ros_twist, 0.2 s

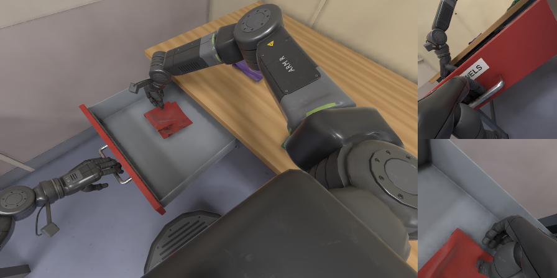R 612 -176 697, -21 -5 -98, 96 19 -22, 27, tips 15 26 124, 21 68 125, 4 68 125, -13 68 122, -28 71 109. L 425 93 672, 6 -42 -91, -13 90 -42, 56, tips 15 -11 124, 21 -82 126, 4 -82 125, -13 -83 122, -27 -85 110. Base. Head -34 54. Camera 111 -41 1282, 38 -33 -87, -56 -83 7

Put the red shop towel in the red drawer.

right_twist: {linear: {x: -0.024, y: -0.004, z: 0.056}, angular: {x: 0.08, y: -0.37, z: 0.00}}
right_gripper: {position: 0.032}
right_thumb: {thumb_x: 0.000, thumb_y: -0.010, thumb_z: 0.001}
right_index: {index_x: 0.000, index_y: 0.007, index_z: 0.000}
right_middle: {middle_x: 0.000, middle_y: 0.011, middle_z: 0.000}
right_ring: {ring_x: 0.000, ring_y: 0.008, ring_z: 0.000}
right_little: {little_x: 0.000, little_y: 0.010, little_z: 0.000}
left_twist: {linear: {x: 0.000, y: 0.000, z: 0.000}, angular: {x: 0.00, y: 0.00, z: 0.00}}
left_gripper: {position: 0.056}
left_thumb: {thumb_x: 0.000, thumb_y: 0.000, thumb_z: 0.000}
left_index: {index_x: 0.000, index_y: 0.000, index_z: 0.000}
left_middle: {middle_x: 0.000, middle_y: 0.000, middle_z: 0.000}
left_ring: {ring_x: 0.000, ring_y: 0.000, ring_z: 0.000}
left_little: {little_x: 0.000, little_y: 0.000, little_z: 0.000}
cmd_vel: {linear: {x: 0.000, y: 0.000}, angular: {z: 0.00}}
head: {pan: 0.00, tilt: 0.00}
